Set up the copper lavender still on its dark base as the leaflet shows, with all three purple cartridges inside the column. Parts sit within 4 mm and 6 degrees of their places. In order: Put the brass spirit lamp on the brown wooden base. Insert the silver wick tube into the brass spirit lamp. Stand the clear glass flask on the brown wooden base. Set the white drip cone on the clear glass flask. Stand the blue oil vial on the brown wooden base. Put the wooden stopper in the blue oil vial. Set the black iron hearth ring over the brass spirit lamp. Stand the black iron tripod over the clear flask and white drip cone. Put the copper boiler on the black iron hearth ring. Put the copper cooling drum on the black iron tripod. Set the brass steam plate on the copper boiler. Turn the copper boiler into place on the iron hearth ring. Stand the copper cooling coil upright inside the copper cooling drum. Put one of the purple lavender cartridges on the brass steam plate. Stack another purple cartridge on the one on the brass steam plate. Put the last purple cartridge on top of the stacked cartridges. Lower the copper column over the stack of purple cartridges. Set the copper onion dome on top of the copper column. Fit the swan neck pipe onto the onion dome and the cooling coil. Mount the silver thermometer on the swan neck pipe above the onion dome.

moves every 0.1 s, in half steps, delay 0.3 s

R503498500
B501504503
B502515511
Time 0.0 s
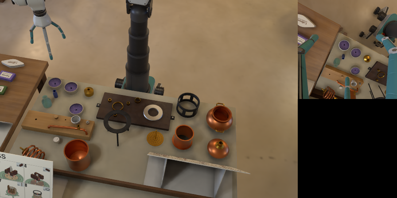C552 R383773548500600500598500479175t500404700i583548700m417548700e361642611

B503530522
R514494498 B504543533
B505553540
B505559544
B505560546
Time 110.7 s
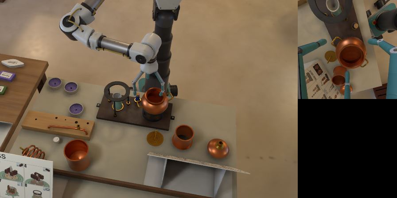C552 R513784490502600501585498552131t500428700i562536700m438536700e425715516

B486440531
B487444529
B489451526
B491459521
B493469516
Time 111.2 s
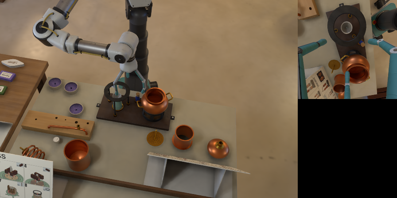C552 R488784490502600501578498563131t500428700i562536700m438536700e397715503

B495480510
B498492504
hold
hold
hold
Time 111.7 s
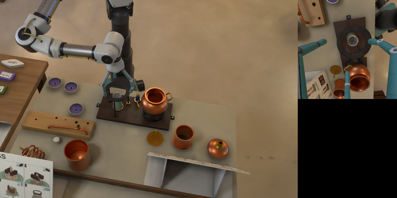C552 R476784489502600501573498568131t500428700i562536700m438536700e389716497

hold
hold
hold
hold
hold
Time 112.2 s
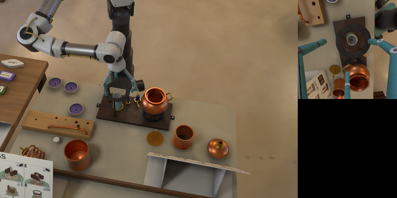C552 R478784490501600501574498568131t500428700i562536700m438536700e389716497

hold
R497482494
R491468484
R477464461
R465470440
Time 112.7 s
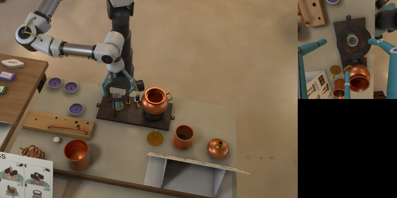C552 R477784490502600501574498568131t500428700i562536700m438536700e387715497

R453484415
R444496396
R438510388499502501500
R434518383
R433524382
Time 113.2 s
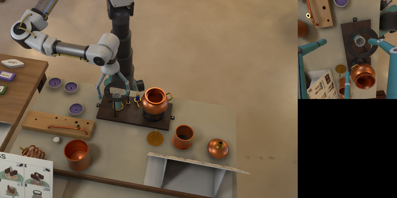C552 R470779477502600501574498568131t500428700i562536700m438536700e383710498

R434528381499500501500
R433530382
R433532382
R434534383
R434534383
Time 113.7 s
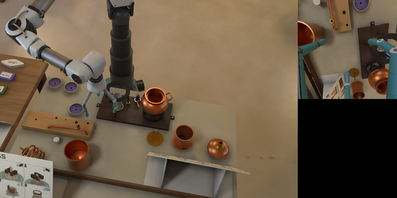C552 R458784455501600501574498567131t500428700i563536700m438536700e380708498

R434534386496502501500
R437532389
R442528398
R449524411497500503500
R460520428
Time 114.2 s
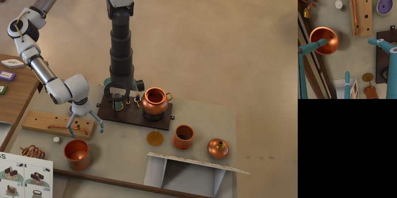C552 R443792430501600501574498567131t500428700i563536700m438536700e384707495

R469514444
R480508464
hold
hold
hold
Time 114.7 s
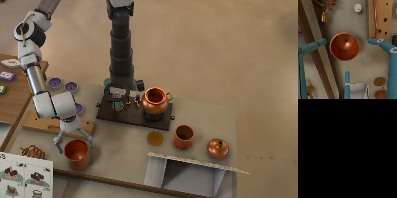C552 R435796415500600501574499567131t500428700i563536700m438536700e391707491

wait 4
R500496503
hold
hold
R501516504
R503538506
R503562506
R503574503
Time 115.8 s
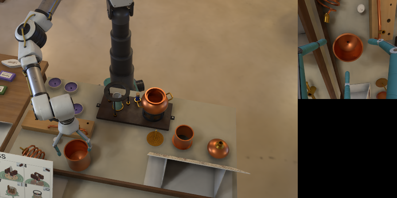C552 R434796414500600500574500567131t500428700i563536700m438536700e392707491

R503572503
R501560501
R501538504
hold
R501506504
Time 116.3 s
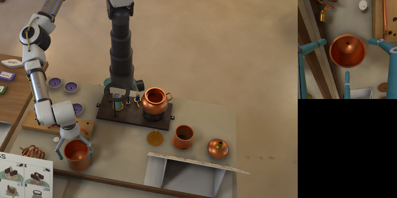C552 R434807414500600501574500567131t500428700i563536700m438536700e396711491

hold
hold
hold
Rt500503500i498499500m502499500
Rt500505500i496498500m504498500
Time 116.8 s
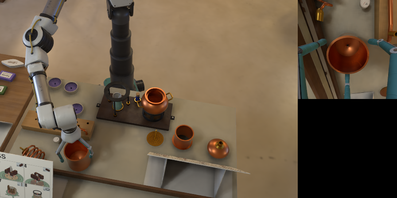C552 R434813414500600500574500567131t500428700i563536700m438536700e398714492

Rt500505500
Rt500505500i496498500m504498500
Rt500505500i496498500m504498500
Rt500505500i496498500m504498500
Rt500505500i496498500m504498500
Rt500505500i496497500m504498500
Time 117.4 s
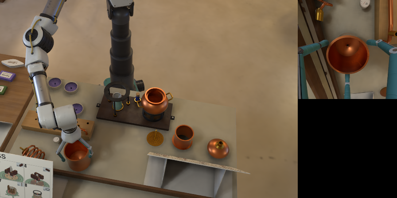C552 R434813414500600500574500567119t500435699i558534700m443533700e398714492

Rt500505500i496497500m504497500
Rt500505500i496497500m504497500
Rt500501500i496498500m499500500
Rt500501500i499499500m502499500
Rt500513499i484491499m517490499
Rt500526497i469482496m533481496
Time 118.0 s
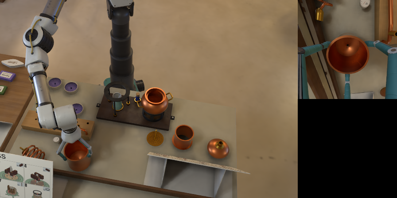C552 R434813414500600500574500567102t500445699i550529699m449531699e398714492

R500494503t500534495i459476492m543475492
R503482503499500499500
R501468504i459476492m542473492
R505448509t500531496
R507430516
R516412532
R524402552500498500500
R535400575
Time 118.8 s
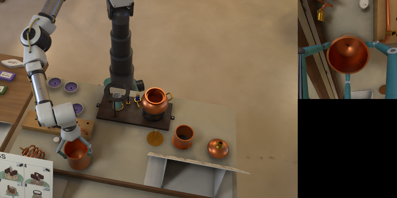C552 R435807415500600500574500567101t500446699i549529699m449531699e394712492

R543402592
R551408606501498501500
R556414615
R559422621503498500500
R560428625
